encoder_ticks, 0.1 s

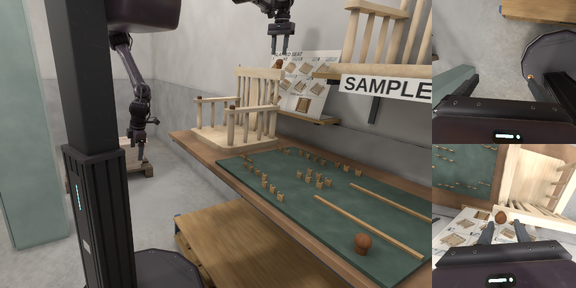R joints 81 -12 -8 15 44 -98 150, 711 -134 1213, 0 0 -100, 1 100 0, 44. L joints 44 43 -124 93 -33 -45 119, 187 270 758, -1 23 -97, -29 -93 -21, 110. Torso joints 925. Base. Camera -383 -686 1162, 73 61 -32, 65 -76 3
2975,1914,1959,2217,2546,930,3757,44,2548,2535,639,3108,1668,1542,3400,110,925,0,0,2048

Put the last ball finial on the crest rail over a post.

2974,1908,1954,2226,2520,920,3701,44,2548,2535,639,3108,1668,1541,3400,110,925,0,0,2048
